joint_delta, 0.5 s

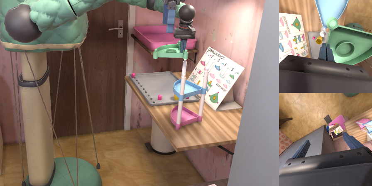R joints -59 85 86 102 93 -116 8, 523 -764 1463, 0 0 -100, 0 100 0, 110. L joints 75 24 -82 104 -103 95 -8, 712 -53 1156, -1 0 -100, -100 -8 1, 2. Torso joints 914. Base. Camera 382 -1832 1712, 5 91 -42, 100 -3 5

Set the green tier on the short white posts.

R500500500501500500501500 L509429520423496519718498 B500500500
